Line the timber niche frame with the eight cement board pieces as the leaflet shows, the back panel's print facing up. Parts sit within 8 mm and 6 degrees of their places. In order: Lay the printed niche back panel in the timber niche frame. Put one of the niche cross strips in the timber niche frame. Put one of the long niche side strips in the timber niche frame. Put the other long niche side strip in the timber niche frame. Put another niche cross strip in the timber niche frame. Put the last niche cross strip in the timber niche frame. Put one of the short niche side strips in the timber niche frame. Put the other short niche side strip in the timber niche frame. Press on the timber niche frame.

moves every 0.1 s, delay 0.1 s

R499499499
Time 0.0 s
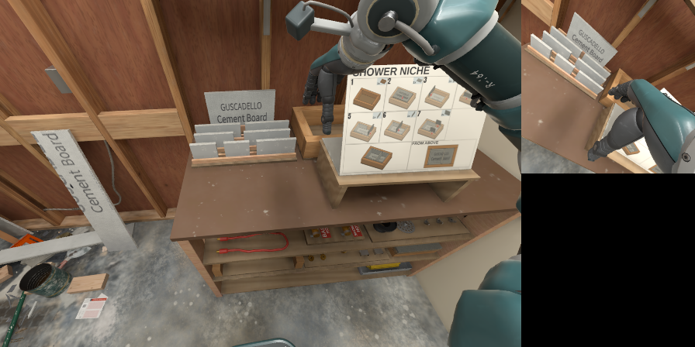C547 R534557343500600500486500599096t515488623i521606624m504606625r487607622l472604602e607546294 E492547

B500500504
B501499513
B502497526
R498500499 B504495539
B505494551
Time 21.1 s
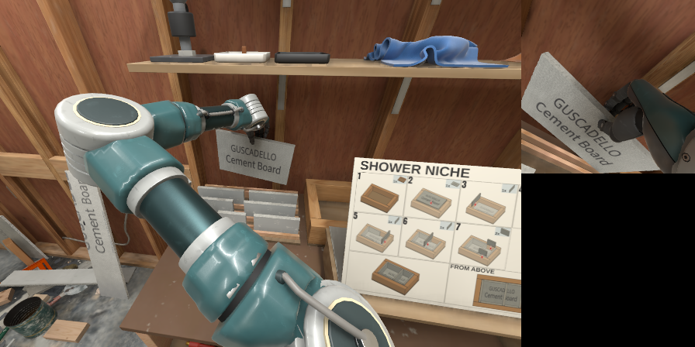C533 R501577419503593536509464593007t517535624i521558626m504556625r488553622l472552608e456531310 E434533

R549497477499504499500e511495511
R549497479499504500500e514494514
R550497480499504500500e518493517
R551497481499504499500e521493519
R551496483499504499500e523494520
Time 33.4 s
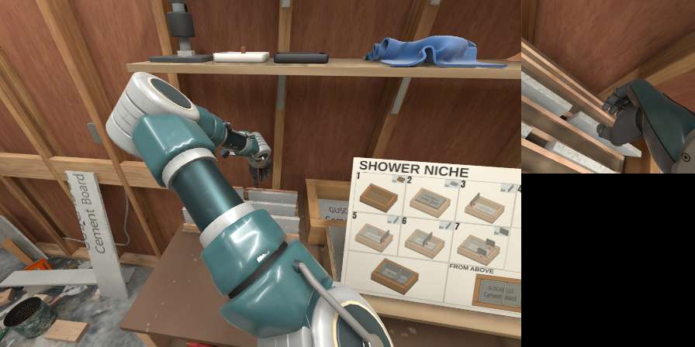C533 R499617408503600500509499600026t515527624i521567625m504568625r487568621l473570609e467527321 E434533

R447500505e478520488
R447500506500499502500
R449500505
R457500504
R466499503501500501500
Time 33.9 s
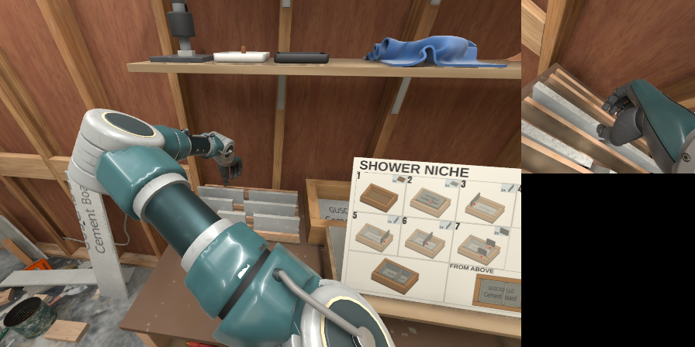C533 R470617412501600500507500600026t515527624i521567625m504568625r487568621l473570609e455537313 E434533

R482499501
R495499499500500501500
R501499499
hold
R501501498t500503500i500497500m500497500r500498500l500497500
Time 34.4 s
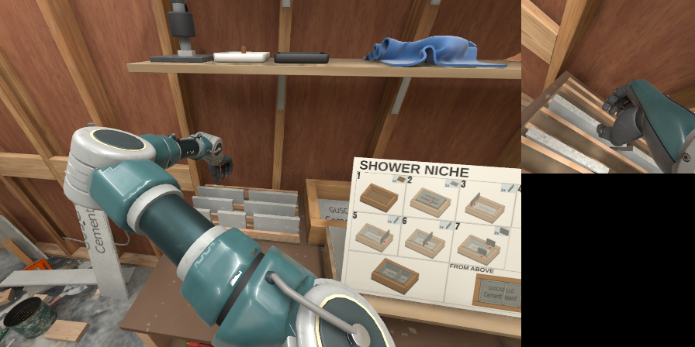C533 R464617413500600500508500600026t515527624i521567625m504568625r487568621l473570609e451542311 E434533

R501508498t500504499i500497499m500499499r500497500l500496500e502503504
R502516498t501513497i500493498m500496499e503506508
R502520499t500502500i500499500m500499500
R501520499t500507498i500496499m500497499
R501517498t499494502i500502501m500500501
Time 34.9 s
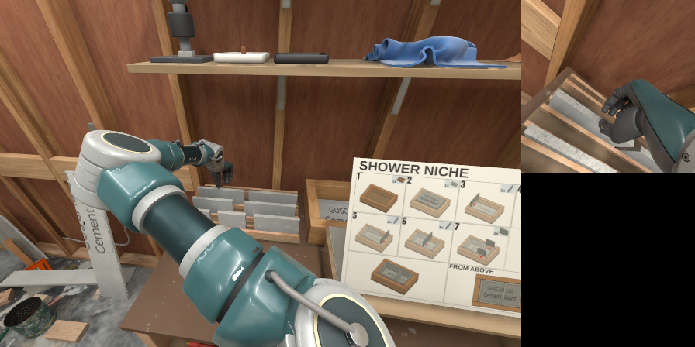C533 R464625413500600500508500600014t516534623i521562625m504564625r487565621l473566609e452544313 E434533

R501512498
hold
hold
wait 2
Rt500504500i500498500m500496500r500498500l500498500
Rt500506500i500496500m500494500r500495500l500496500
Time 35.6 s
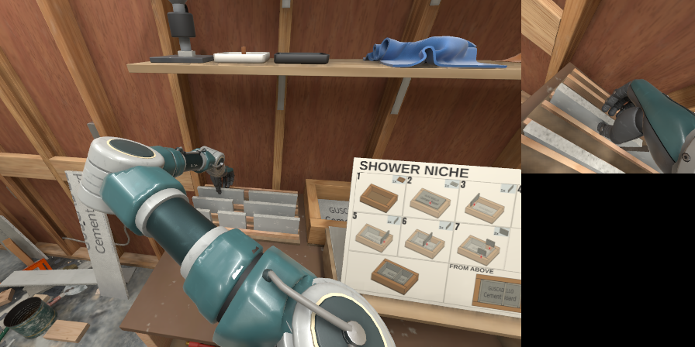C533 R464629413500600500508500600019t515530625i521564625m504564626r487565621l473566609e452547314 E434533

Rt500506500i500496500m500494500l500496500
Rt500506499i500495500m500494499r500495500l500496500
Rt500501499i500495500m500499499r500495500l500496500
Rt500504499i500499500m500498499r500494500l500494500
Rt501509498i500498499m500498499
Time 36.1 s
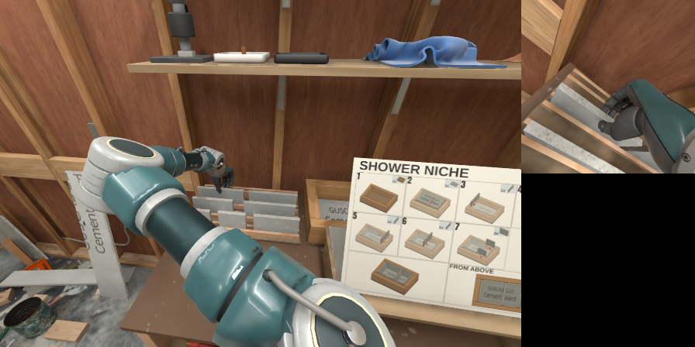C533 R464629413500600500507500600010t515534625i521559626m504558626r487558622l473561609e452547314 E434533

R501500498t501512497m500497499r500499500
Ri500497499r500498499l500498500
Rt501510497m500497499
hold
hold
R501486499
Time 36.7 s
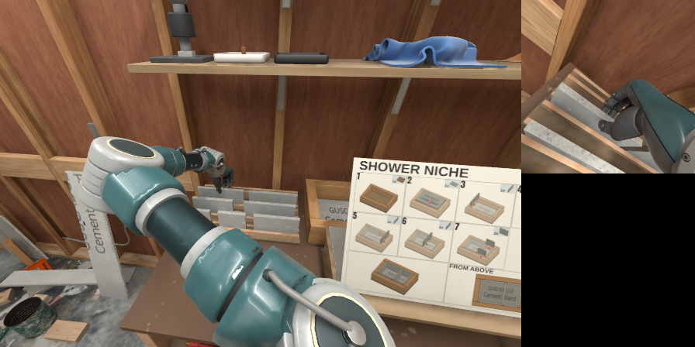C533 R464629413500600500507500600009t515535625i521559625m504558625r487557622l473555609e452547314 E434533

R501472499
R500455498e502480494
R503446497
R512445496500503500500t499509497i499495498
R524453495500507500500
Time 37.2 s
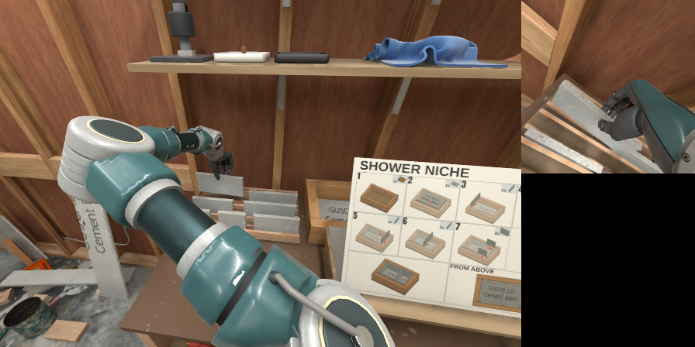C533 R465609413500600500508500600009t516535625i521560626m504558625r487556622l473555609e452538310 E434533

R538470494500512500500e505489500
R550486493500515500500e506495506
R556495492500517500500e506499509
R556497491500517500500e507501511
R556498490500517500500e508503513
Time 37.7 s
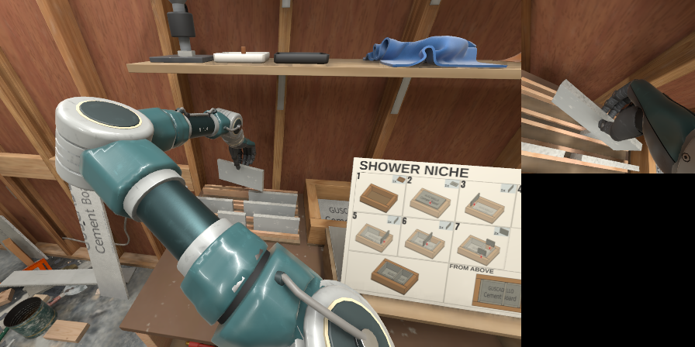C533 R488599410499600500533500594008t515535624i521560625m504558625r487555622l473555609e454532309 E434533

R556498490500517500500e508506515
R555498490500517500500e509506516
R555498490500517500500e511506518
R555498490500517499500e513507519
R555499489500517499500e515508521
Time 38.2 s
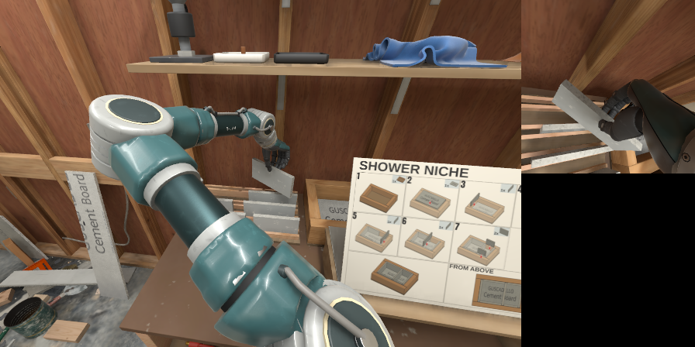C533 R518599405499600500561500579008t515535624i521560625m504558625r487555622l473555609e459533316 E434533

R555499488500517500500e516510522
R555499488500517500500e518511523
R555500488500518500500t498508498m500497499e521512524
R555500488500518499500e523512524
R554500487500517499500
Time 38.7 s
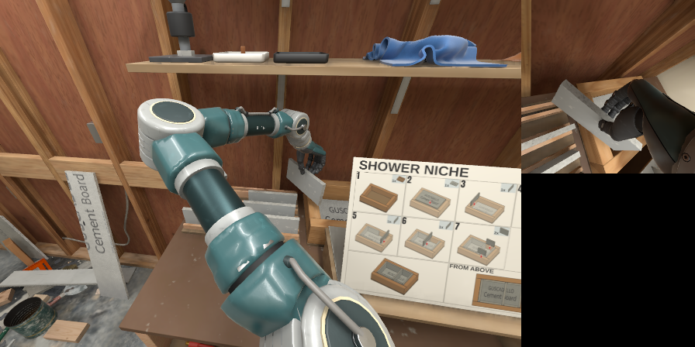C533 R548599400499600500584501555009t515535625i521560625m504558625r487555622l473555609e468536327 E434533

R552499487500517500500
R545500489500515500500
R535500491500511500500
R519499494501506499500
hold
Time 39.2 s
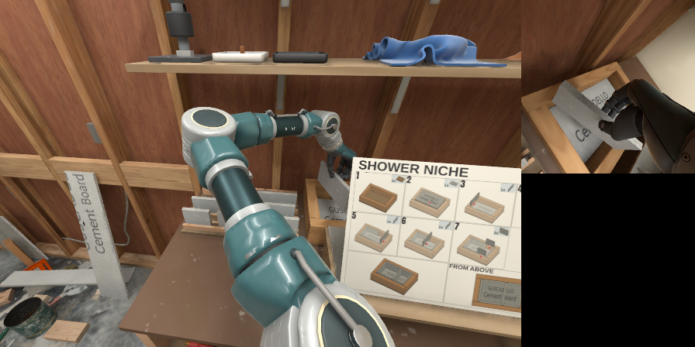C533 R571600394499600500595501531009t515535625i521560625m504558626r487555622l473555609e480542337 E434533

R500499498500500500500
hold
hold
hold
hold
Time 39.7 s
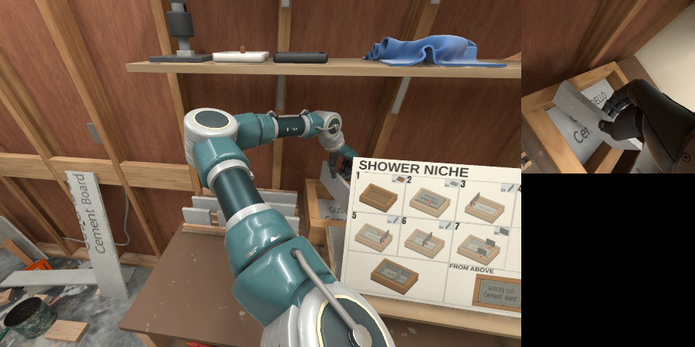C533 R572600394499600500595500531009t515535625i521559625m504558626r487555622l473555609e481543338 E434533

R499508497500499500500e503501502
R498518496e502503502
R497523497501501500500
R496523499501505500500
R493521500500508500500
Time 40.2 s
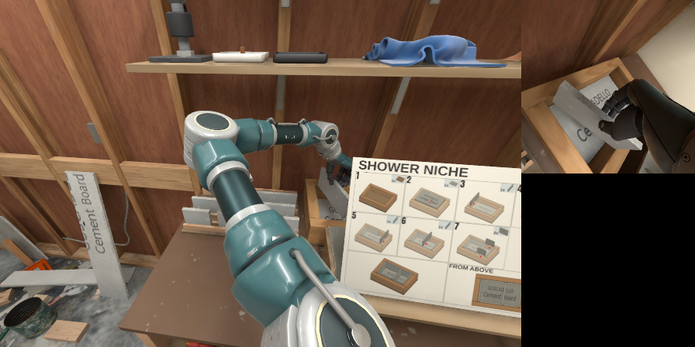C533 R570608394499600501595500530009t515535625i521559625m504558626r487555622l473555609e480544338 E434533

R490519500500511501500
R489517499500512501500
R490517499500512501500
R490517500500512501500
R490517500500511501500e501518502
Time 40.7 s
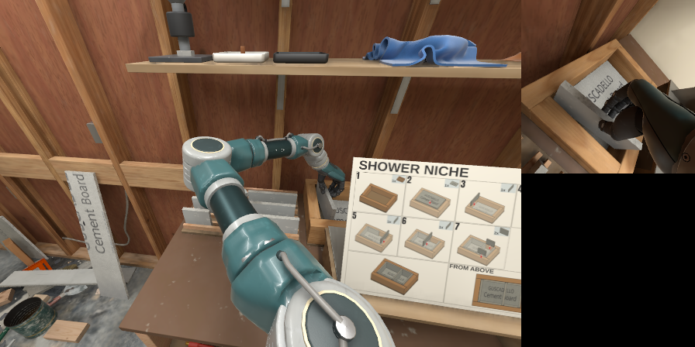C533 R565619395498600501600501509009t515535625i521559625m504558626r487555622l473555609e477557339 E434533

R491514500500507501500
R492511499500503501500
R495505499
hold
hold
